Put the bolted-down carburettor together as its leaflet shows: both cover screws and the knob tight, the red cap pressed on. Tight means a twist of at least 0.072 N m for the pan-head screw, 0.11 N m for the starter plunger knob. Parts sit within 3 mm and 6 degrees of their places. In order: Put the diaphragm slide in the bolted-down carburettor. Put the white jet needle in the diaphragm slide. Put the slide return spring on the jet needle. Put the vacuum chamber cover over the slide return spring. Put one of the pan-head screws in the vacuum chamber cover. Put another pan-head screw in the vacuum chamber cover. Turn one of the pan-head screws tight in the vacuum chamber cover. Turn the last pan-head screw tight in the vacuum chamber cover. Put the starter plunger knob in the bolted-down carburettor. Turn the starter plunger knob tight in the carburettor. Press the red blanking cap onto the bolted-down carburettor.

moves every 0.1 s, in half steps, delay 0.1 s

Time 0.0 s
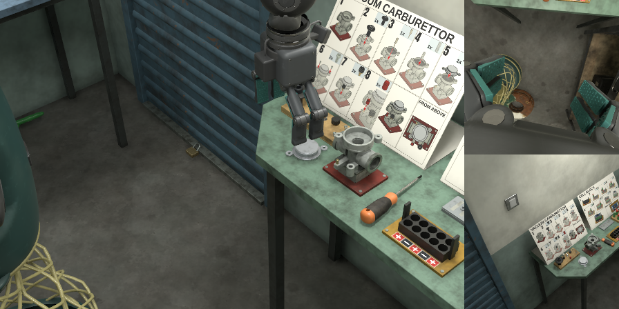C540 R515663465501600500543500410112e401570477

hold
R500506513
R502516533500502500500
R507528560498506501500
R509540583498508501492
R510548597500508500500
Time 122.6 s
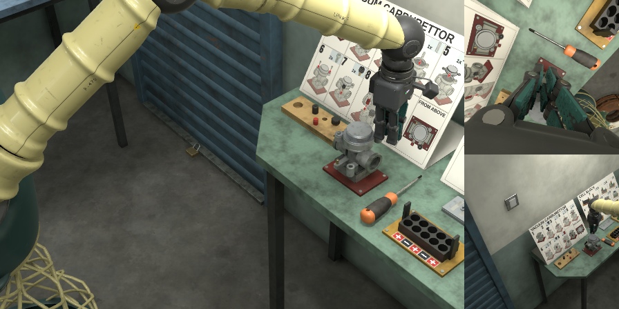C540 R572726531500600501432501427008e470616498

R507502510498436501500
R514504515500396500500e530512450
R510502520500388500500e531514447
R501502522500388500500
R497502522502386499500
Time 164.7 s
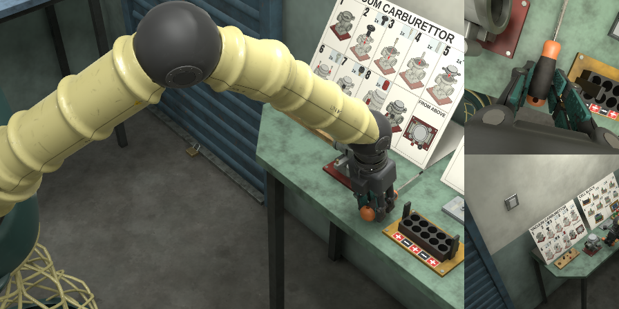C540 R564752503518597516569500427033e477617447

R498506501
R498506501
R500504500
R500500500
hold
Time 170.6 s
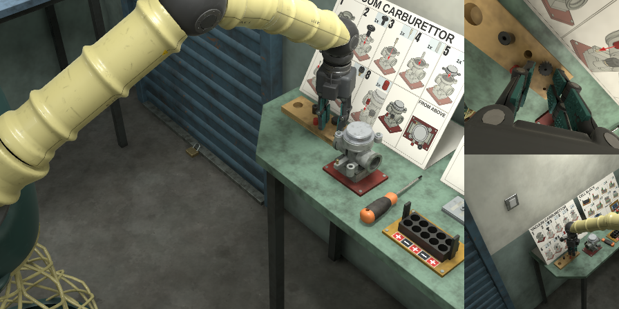C540 R549749572500600500590500457025e478628500

hold
R500498500
R500482500
R500462497e495484486
R501440482e491470472
R501428464e485458459
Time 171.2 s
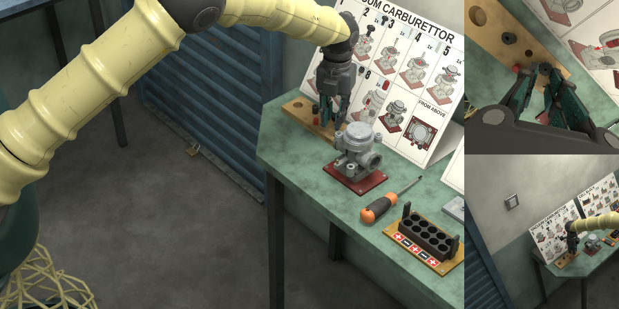C540 R549745572500600500590500457021e477626498

R502420449e482452449
R501420437498498501500
R503420430
R504422425
R504428422
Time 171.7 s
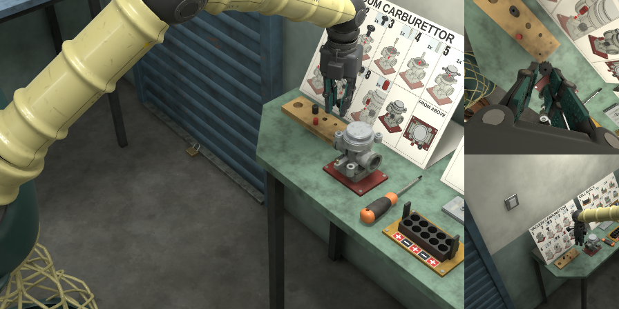C540 R550724558500600501591500458021e471613484

R503434418498498501500
R505444409
R505458406
R505488409e491488427
R503520418500498500500e501500437
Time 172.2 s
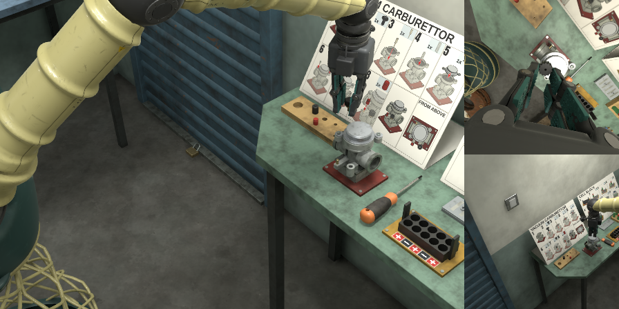C540 R551708534500600500591500458021e465603465

R502560436e513512460
R502584459e522522483
R500586477e527526500
R500574490e524526505
R498552497e518518507
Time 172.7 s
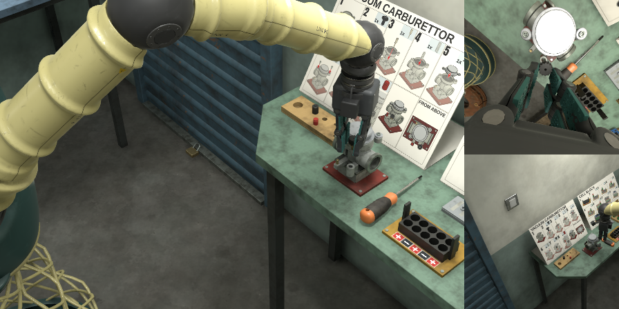C540 R551724519500600500591500459021e469606455

R497532500
R500512500
hold
hold
hold
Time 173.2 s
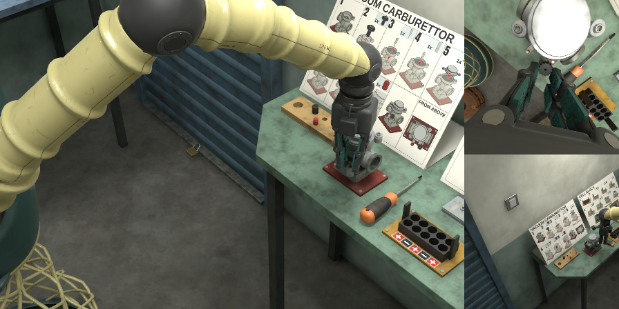C540 R551732519500600500591500459021e472609456

R498500501
R497500502498498501500
R496504501
R497506502500500500500
R498508501
R500510500
